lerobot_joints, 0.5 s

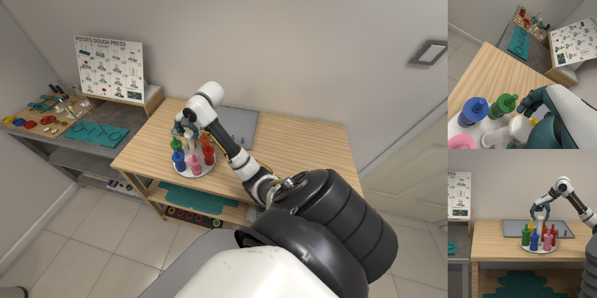R joints 21 24 119 33 -99 -1, 482 -288 171, 0 -1 -100, 96 29 -1, 47, tips 15 16 125, 24 77 125, 6 78 126, -10 40 65, -21 39 58. Torso joints 400. Base. Head -44 50. Camera 51 -58 648, 45 -45 -77, -70 -72 1
{"j1.pos": 20.7, "j2.pos": 23.9, "j3.pos": 119.1, "j4.pos": 32.5, "j5.pos": -99.2, "j6.pos": -0.9, "grip.pos": 49, "thumb_x.pos": 14.9, "thumb_y.pos": 15.9, "thumb_z.pos": 124.8, "index_x.pos": 23.7, "index_y.pos": 77.2, "index_z.pos": 125.2, "middle_x.pos": 6.3, "middle_y.pos": 77.8, "middle_z.pos": 125.6, "ring_x.pos": -9.8, "ring_y.pos": 40.5, "ring_z.pos": 65.1, "little_x.pos": -21.2, "little_y.pos": 38.5, "little_z.pos": 58.3, "t1.pos": 399.8, "forward.pos": 0.0, "left.pos": 0.0, "turn_left.pos": 0.0, "pan.pos": -44.2, "tilt.pos": 49.7}

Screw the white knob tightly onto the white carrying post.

{"j1.pos": 33.0, "j2.pos": 31.0, "j3.pos": 99.5, "j4.pos": 71.2, "j5.pos": -109.9, "j6.pos": -48.7, "grip.pos": 36, "thumb_x.pos": 14.9, "thumb_y.pos": 22.0, "thumb_z.pos": 124.8, "index_x.pos": 23.7, "index_y.pos": 72.2, "index_z.pos": 126.1, "middle_x.pos": 6.3, "middle_y.pos": 71.0, "middle_z.pos": 125.6, "ring_x.pos": -9.8, "ring_y.pos": 40.6, "ring_z.pos": 65.3, "little_x.pos": -21.2, "little_y.pos": 39.0, "little_z.pos": 59.3, "t1.pos": 399.8, "forward.pos": 0.0, "left.pos": 0.0, "turn_left.pos": 0.0, "pan.pos": -44.1, "tilt.pos": 49.7}
